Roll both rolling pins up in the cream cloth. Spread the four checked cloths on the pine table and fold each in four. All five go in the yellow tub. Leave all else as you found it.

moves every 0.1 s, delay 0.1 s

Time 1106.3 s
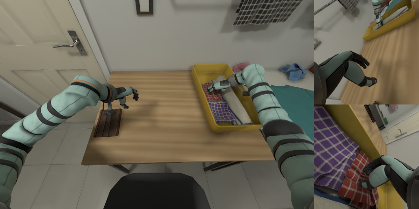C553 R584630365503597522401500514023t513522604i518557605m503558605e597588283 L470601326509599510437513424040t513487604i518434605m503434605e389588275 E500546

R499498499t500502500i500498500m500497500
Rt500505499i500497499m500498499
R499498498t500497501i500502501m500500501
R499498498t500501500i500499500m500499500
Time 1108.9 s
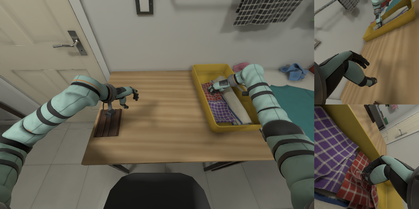C553 R583630365503597522401500514000t512543599i518544603m503548604e596588283 L470601326509599510437513424040t513487604i518434605m503434605e389588275 E500546

hold
Rt505519489i498484492
hold
Rm502489495
Rt506520488i498484491
hold
Rm501488494
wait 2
R500497499
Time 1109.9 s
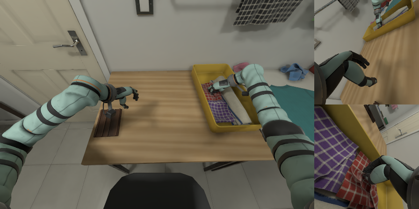C553 R583630365503597522401500514000t510543600i518543603m502548605e596588283 L470601326509599510437513424040t513487604i518434605m503434605e389588275 E500546

R500494499
R500492499
R501491499
R502491498
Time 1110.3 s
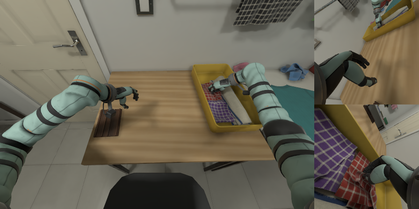C553 R583628365503597522401500514000t510543600i518543603m502548605e597588283 L470601326509599510437513424040t513487604i518434605m503434605e389588275 E500546

R503492498
R504493499500499501500
R505493499500499502500
R506494498501500503500
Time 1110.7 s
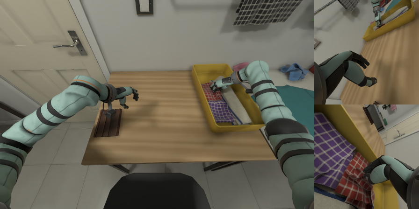C553 R585625365502597522401499513000t510543600i518542603m502548605e598587283 L470601326509599510437513424040t513487604i518434605m503434605e389588275 E500546

R507495498501500503500
R507495498500499503500
R507496498500499503500
R506498498501499503500
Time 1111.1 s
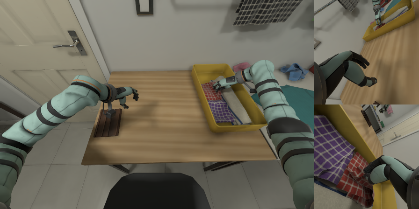C553 R588624364497597523401494513000t510543600i518542603m502548605e598585283 L470601326509599510437513424040t513487604i518434605m503434605e389588275 E500546

R506498499501499503500
R507499499500499504500
R507500498500500503500
R507501498501500503500
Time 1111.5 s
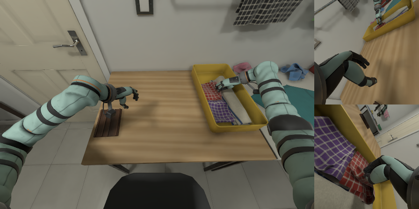C553 R591624364491597523401489511000t510543600i518542603m502548605e598583285 L470601326509599510437513424040t513487604i518434605m503434605e389588275 E500546

R507501498501499503500
R505500498500499503500
R503500498500499502500
hold
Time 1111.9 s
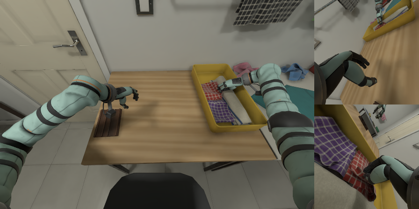C553 R593625364487596524402484510000t510543600i518542603m502548605e598581286 L470601326509599510437513424040t513487604i518434605m503434605e389588275 E500546

hold
hold
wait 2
R501500498499502494500t506517490i499485492m502489495
R502501498498503487500t504505497i499494497m501494497
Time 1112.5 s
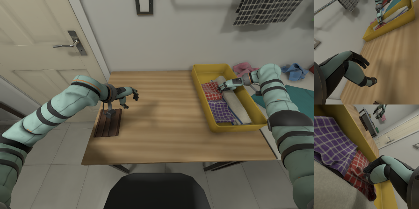C553 R594626364486596524402484509000t510543600i518542603m502548605e597580287 L470601326509599510437513424040t513487604i518434605m503434605e389588275 E500546

R502500497498504485500t503490504i500504501m501500500
R501499497499504485500t502486505i500507502m500501500
R501498498499503485500t503480505i500512502m501505500
R501497499498503485500t504485503i500508501m500503500
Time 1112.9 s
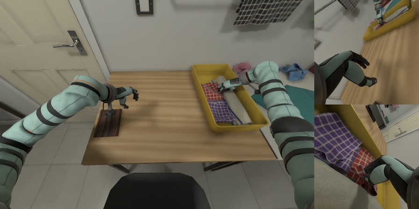C553 R595627364509597521401505515000t510537602i518546605m503549605e600584283 L470601326509599510437513424040t513487604i518434605m503434605e389588275 E500546

R501498498498504485500t501490500i500507500m500506500
R501497498498504485500t500499500i500501500m500502500
R501496499498503485500t499498500i500503500m500505500
R502496499498503485500m500503500
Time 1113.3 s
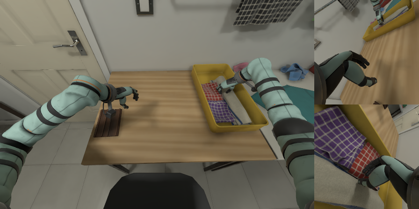C553 R597626363529594518405526520018t513523605i518555605m503553605e601584282 L470601326509599510437513424040t513487604i518434605m503434605e389588275 E500546

R503496498498503486500t500496500i500504500m500504500
R503496498499503487500m500503500
R504496498499502491500
R505496497499501495500
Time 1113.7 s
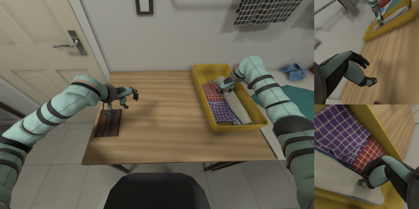C553 R599625363552584513416549523025t513520605i518558605m503558605e601582283 L470601326509599510437513424040t513487604i518434605m503434605e389588275 E500546

R506495497500501497500
R506494497
R506492497500500502500
R505490497500499505500i500501500m500501500
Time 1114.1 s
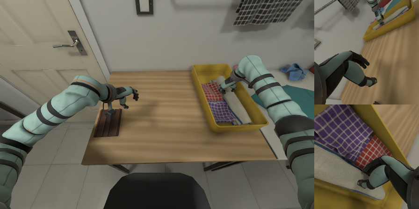C553 R602623362557581511419553524027t513519605i518559605m503559605e602581282 L470601326509599510437513424040t513487604i518434605m503434605e389588275 E500546

R501485496501498507500
R498481494501498510500t500498500i500502500m500502500
R492478492502497512500
R487479491502497512500
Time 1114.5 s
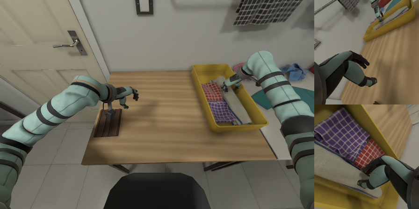C553 R602618361548587513413544522028t513519605i518560605m503560605e605580281 L470601326509599510437513424040t513487604i518434605m503434605e389588275 E500546

R491487493
R497495497500500502500
R499498499500500501500
hold
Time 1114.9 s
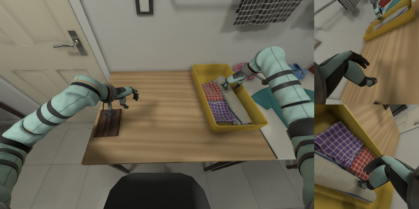C553 R599613359538591516408534521030t513518605i518561605m503561605e607579279 L470601326509599510437513424040t513487604i518434605m503434605e389588275 E500546

R499498499t500499500i500501500m500501500 L500498499
R498493500500504501500 L500496501500498498500
R496487501501509502500t500498500i500502500m500502500 L499493505500495495500
R493481503502513503500t500498500i500502500 L498491508499493493500
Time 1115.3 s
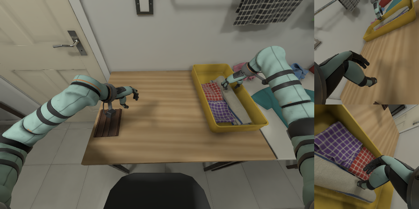C553 R598612359537592515408533523031t513517605i518561605m503562605e607579279 L470601326510599510438514423040t513487604i518434605m503434605e389588275 E500546

R491477504502516504500t500498500i500502500m500502500 L497489510499492492500
R491477504502517505500t500498500i500502500m500502500 L497488511500491491500
R491477504502517506500t500498500i500502500 L498488511500491491500
R490478503502516507500t500498500i500502500m500502500 L498489511500491491500
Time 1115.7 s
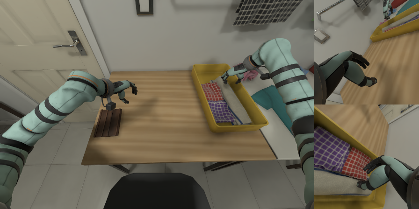C553 R595603361534593510415527544036t512515605i518563605m503564605e608576280 L470596331520597511449520416040t513487604i518434605m503434605e389589275 E500546

R490480503502516507500m500501500 L498489511500492491500
R490480504502516507500 L498489511499492491500
R489481504502516507500 L498488511499492490500
R488483503503516508500 L498489510500492490500
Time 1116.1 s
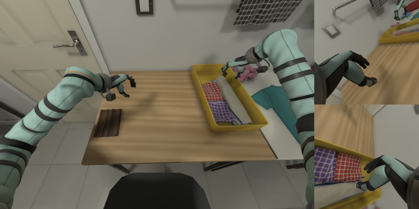C553 R590595363526596505426517565039t512514605i518565605m503565605e609573280 L470592336532594513464525410040t513487604i518434605m503434605e390590275 E500546

R488484503503515509500 L498489510500493491500
R488484503503515509500 L498489510500493490500
R487485503503515510500 L498488511500493490500
R486485503503514511500 L498489511500493491500
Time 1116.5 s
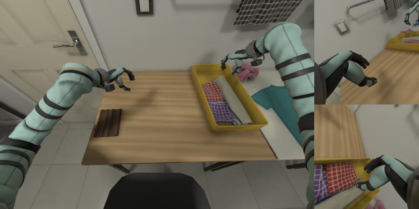C553 R585588365514599504443505582039t512514605i518565605m503565605e609572280 L469587342545588516478528406040t513487604i518434605m503434605e392592275 E500546

R487486503503513511500 L498489510500493490500
R487486503503513511500 L498489510500494490500
R486486503503513511500 L498489510500494490500e510508502
R486486502503512512500 L498489510500494490500e511508502
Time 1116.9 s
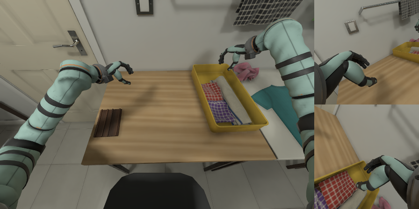C553 R578582367498600507462493592039t512514605i518565605m503565605e609572281 L469583347555581520492529405040t513487604i518434605m503434605e394594275 E500546

R486486502503512513500 L498489511500494490500
R486486503503512513500e494508502 L499489511500494490500
R485487502504512513500 L499489510500494491500
R485488502504511514500 L498490510499494491500
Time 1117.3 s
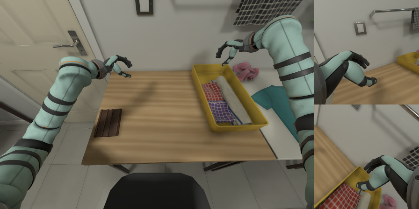C553 R572576369481597513483484597039t512514605i518565605m503565605e608574281 L469578353565571525505529404040t513487604i518434605m503434605e398597276 E500546

R485488502503510514500 L498489510499494490500
R485488502503509514500 L499489510500495490500
R485488502504509514500 L499490510500495490500
R485488502504509514500 L499490509500495490500
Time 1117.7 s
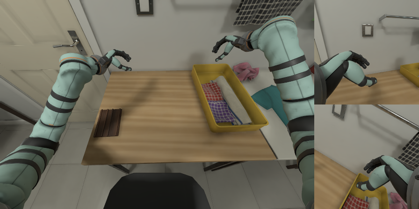C553 R564571371464590522503477597039t512514605i518565605m503565605e606577281 L468573358573562530518526405040t513487604i518434605m503434605e402599278 E500546

R484489502503508515500 L498489510500495490500
R484489502503508516500 L498489510500495491500
R484489502503508516500 L499490510500495491500
R485490502502507516500 L499490510500496490500
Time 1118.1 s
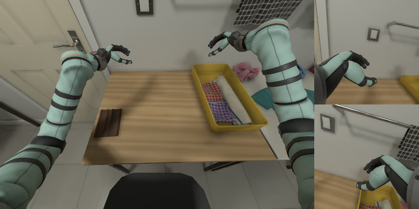C553 R557566373447579533521475594039t512514605i518565605m503565605e603581282 L468569363579551535528521406040t513487604i518434605m503434605e406600279 E500546

R484490502502505516500 L499490509500496490500
R483490502503504516500 L499490509500496491500
R484490502503504515500 L499490509500496491500
R484491502503504515500 L498490509500496491500
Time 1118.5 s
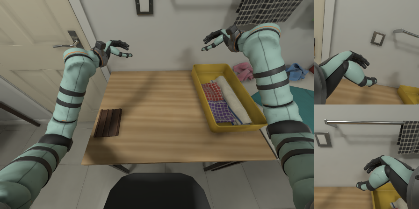C553 R551562374435565540534478592039t512514605i518565605m503565605e598586283 L468565367583540539536516408040t513487604i518434605m503434605e411601281 E500546

R484491502503503515500 L499490509500496491500
R484490503503502515500 L499490509500497491500
R484491503503502516500 L499490509501497491500
R484491502502502516500 L499491509500496491500
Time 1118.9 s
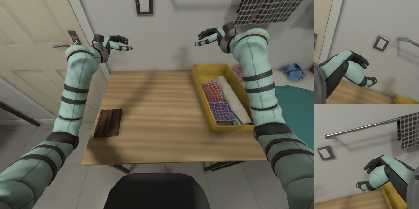C553 R542558376423544546544484588039t512514605i518565605m503565605e591591284 L468561373586527544543510410040t513487604i518434605m503434605e416601283 E500546

R484491502502501516500 L500491509500497491500
R484491502502501516500 L499490508500497492500
R484492502501501516500 L499491508500497492500
R486494501501501513500 L500493506500498493500
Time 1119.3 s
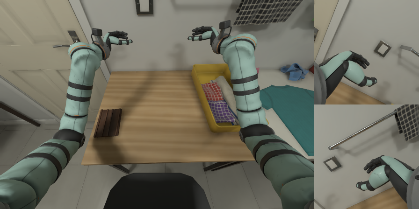C553 R535554378416522549549493587039t512514605i518565605m503565605e582596285 L467557377586516548548503412040t513487604i518434605m503434605e421601285 E500546

R490495500501501509500 L500494504500499495500
R496497499500500505500
R499498499 L500497499
hold
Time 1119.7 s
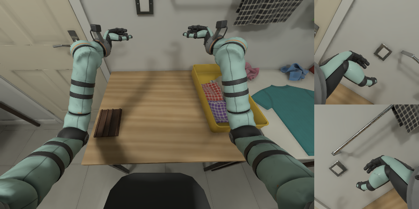C553 R531552379414509550550500587039t512514605i518565605m503565605e575599285 L467555380586509550550499413040t513487604i518434605m503434605e424601286 E500546

hold
L500499499
hold
B499496500
B495485500
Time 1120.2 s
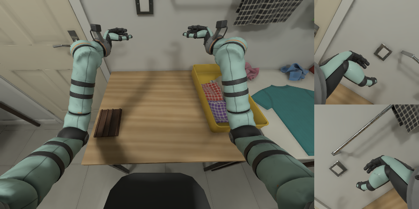C553 R531552379414509550550500587039t512514605i518565605m503565605e575599285 L467555380586509550550499413040t513487604i518434605m503434605e424601286 E500546

B489471500
B484459500
B482452500
B482451501
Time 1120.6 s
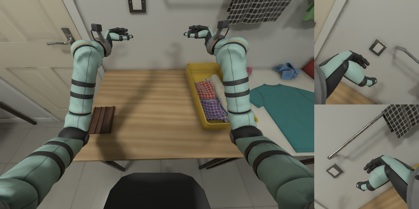C554 R532552378414509550550500587039t512514605i518565605m503565605e575599285 L469555379586509550550499413040t513487604i518434605m503434605e423601286 E500546

B484456501
L494501502500499499500 B487466500
B492480500
B497492500
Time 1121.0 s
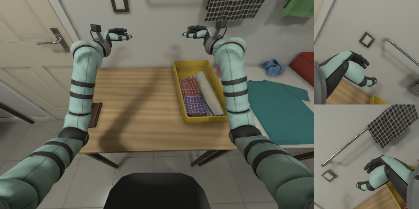C553 R530552379414508550550500587039t512514605i518565605m503565605e572599287 L467554380586510550551500414040t513487604i518434605m503434605e420601287 E500546

B500492500
B501483500
B500473500
B500463500
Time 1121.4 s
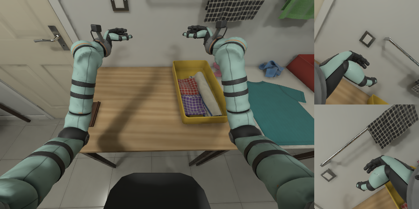C554 R531552379414510550550500587039t512514605i518565605m503565605e577599285 L468555380586508550550499414040t513487604i518434605m503434605e426601286 E500546

B500454500
B500447500
B500441500
B500438500
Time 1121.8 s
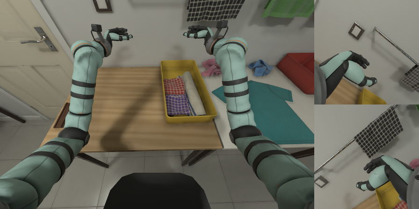C553 R531552379414509550550500587039t512514605i518565605m503565605e572599286 L468554380586509550551499414040t513487604i518434605m503434605e421601286 E500546

B500436500
B500434500
B500435500
B500438500
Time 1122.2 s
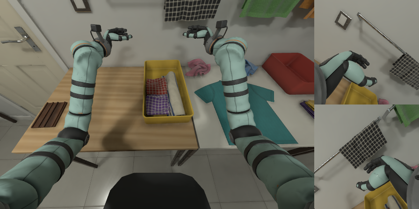C553 R531552379414509550550500587039t512514605i518565605m503565605e572599285 L467555380586509550551499414040t513487604i518434605m503434605e420601286 E500546

B500442500
B500448500
B500455500
B500463500
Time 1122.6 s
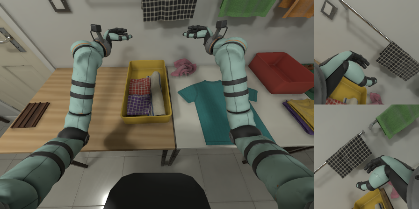C553 R530552379414509550550500587039t512514605i518565605m503565605e572599285 L467554380586509550551500414040t513487604i518434605m503434605e420601286 E500546

B500473500
B500483500
B500493500
hold
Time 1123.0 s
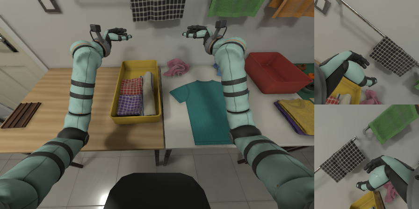C553 R530552379414509550550500587039t512514605i518565605m503565605e573599286 L467554380586509550551500414040t513487604i518434605m503434605e422601286 E500546

hold
hold
hold
E500499
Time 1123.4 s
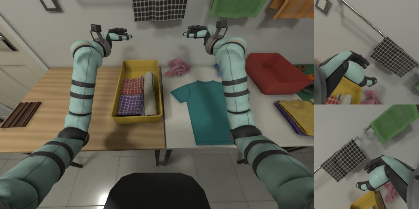C553 R531552379414509550550500587039t512514605i518565605m503565605e576599285 L468555380586509550551499414040t513487604i518434605m503434605e425601286 E500546

E500484
E500457
E500431
E500421
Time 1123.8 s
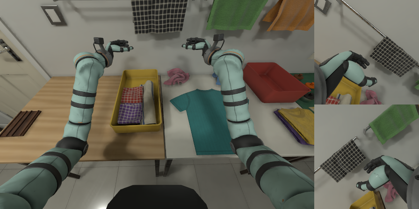C547 R531554378414509550550500587039t512514605i518565605m503565605e575601284 L467557379586509550551499414040t513487604i518434605m503434605e424603285 E500540

E500434
hold
hold
hold
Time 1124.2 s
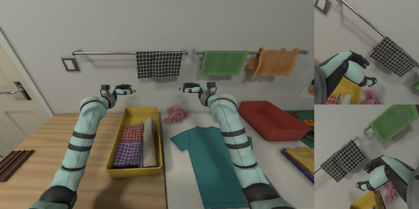C532 R531559376414509550550500587039t512514605i518565605m503565605e575606282 L467562377586509550551499414040t513487604i518434605m503434605e424609282 E500525

hold
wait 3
R500497498 L500497498
Re500501504 Le500502504
R500497499e500505507 Le500505507
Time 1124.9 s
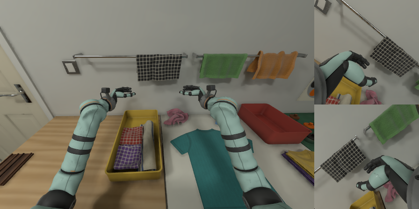C532 R531559375414509550550500587039t512514605i518565605m503565605e575607282 L467562377586509550551499414040t513487604i518434605m503434605e424609282 E500524

Re500507510 L500498499e500508510
R499497499e500509512 Le500509513
Re500511514 L500496499e500511515
Re500511515 Le500511516
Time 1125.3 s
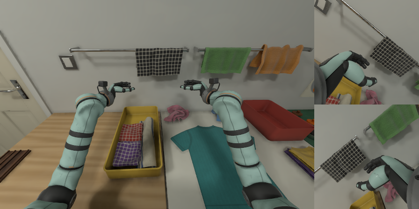C533 R531553372414509550550500587039t512514605i518565605m503565605e575604283 L467556373586509550551499414040t513487604i518434605m503434605e424606283 E500524

Re500510515 Le500511515
R500497498e500509514 L500498498e500510514
Re500508512 Le500509512
R500498498e500506509 L500498498e501507510
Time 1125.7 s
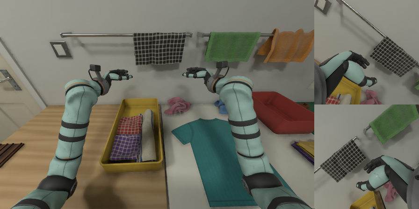C536 R530543366414509550550500587039t512514605i518565605m503565605e576598283 L467546368586509550551499414040t513487604i518434605m503434605e424601283 E500524

R500499499e500504506 L500499499e501504506
L500498498
R500498498
hold
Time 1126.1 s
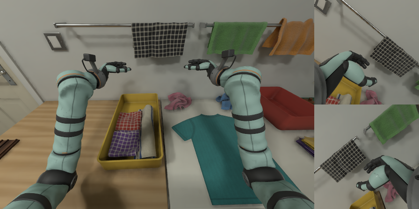C537 R530539364414509550550500587039t512514605i518565605m503565605e576596283 L467541365586509550551499414040t513487604i518434605m503434605e424598284 E500524

hold
L500500500
R500500502 L500500502
R501501510500501501500 L499501509
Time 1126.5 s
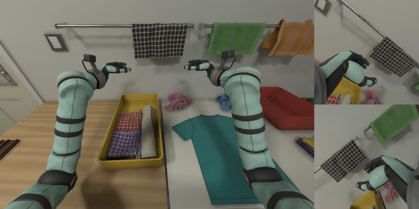C537 R531539364414509550550500587039t512514605i518565605m503565605e576596283 L467541365586509550551499414040t513487604i518434605m503434605e424599284 E500524

R502503519501502501500 L499502518501499499500
R502506530502503501500 L499504529502498498500
R503507538501504502500 L500506536502498497500
R503507541501503502500 L500507538502498498500
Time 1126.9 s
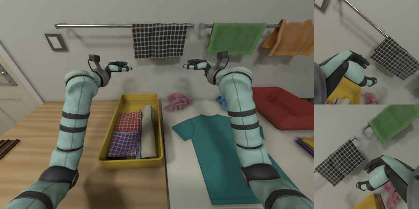C537 R531540373415507552552500585039t512514605i518565605m503565605e574594285 L467543374585507551552500414040t513487604i518434605m503434605e425597286 E500524

R502506541502503502500 L500506538502498498500
R502505540502503502500 L500505537501498498500
R503505540501503502500 L501505537501497498500
R503505540501503502500 L503505538501497498500
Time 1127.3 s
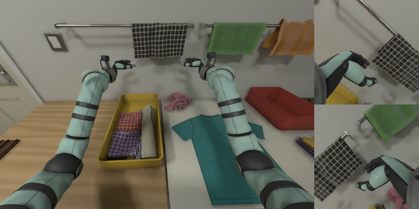C537 R532544392417503555555500584039t512514605i518565605m503565605e569587290 L467546391585503553553500415040t513487604i518434605m503434605e429590290 E500524

R502505539501503501500 L504505536501498498500
R502503531501502501500 L503503528501498499500
R502501520 L501501519
R502498508 L500500508
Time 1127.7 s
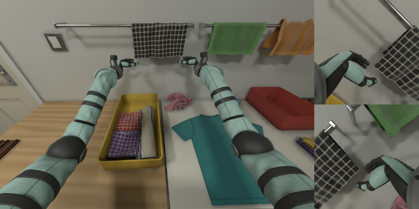C537 R533547409418501557557500582039t512514605i518565605m503565605e565573295 L469549407583500556556500417040t513487604i518434605m503434605e434577295 E500524

R501498500500502500500 L500499500500499500500
hold
hold
R500498497
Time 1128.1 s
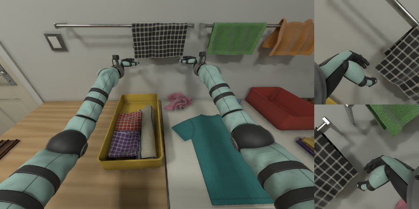C537 R534547412419500558558500581039t512514605i518565605m503565605e563569297 L469549410583500556556500417040t513487604i518434605m503434605e435574297 E500524

hold
L500498496
hold
hold
R499498496 L501498497
